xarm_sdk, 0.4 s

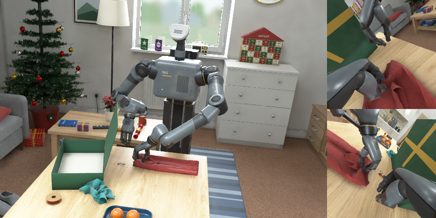R 438 -186 72, 0 0 -100, 100 8 0, 5, tips 17 36 124, 24 58 125, 6 58 125, -14 58 121. L 521 -78 17, -2 3 -100, -9 100 3, 2, tips 17 -41 121, 25 -58 124, 6 -59 123, -13 -57 121. Base. Camera 2102 381 917, -92 -21 -34, -25 97 7
right.set_servo_cartesian([437.7, -185.7, 72.4, -179.9, -0.1, 94.6])
right.set_gripper_position(47)
right.move_thumb(16.9, 36.2, 123.8)
right.move_index(24.5, 58.0, 124.8)
right.move_middle(5.6, 57.9, 124.7)
right.move_ring(-13.6, 58.3, 121.2)
left.set_servo_cartesian([521.0, -77.6, 17.5, 178.2, -0.8, -174.7])
left.set_gripper_position(14)
left.move_thumb(17.5, -40.6, 120.9)
left.move_index(24.5, -58.1, 123.8)
left.move_middle(5.6, -59.2, 123.4)
left.move_ring(-13.4, -56.6, 121.2)
base.move(0.0, 0.0, 0.0)

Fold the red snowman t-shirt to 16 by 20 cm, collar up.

right.set_servo_cartesian([438.4, -185.9, 71.9, -179.9, -0.1, 94.6])
right.set_gripper_position(44)
right.move_thumb(17.0, 36.2, 123.9)
right.move_index(24.4, 57.8, 125.2)
right.move_middle(5.6, 57.8, 124.7)
right.move_ring(-13.7, 58.9, 121.2)
left.set_servo_cartesian([520.4, -76.5, 14.9, 178.1, -1.0, -174.7])
left.set_gripper_position(0)
left.move_thumb(20.5, -64.7, 110.4)
left.move_index(23.5, -40.2, 117.4)
left.move_middle(5.6, -49.6, 120.8)
left.move_ring(-13.2, -51.8, 120.6)
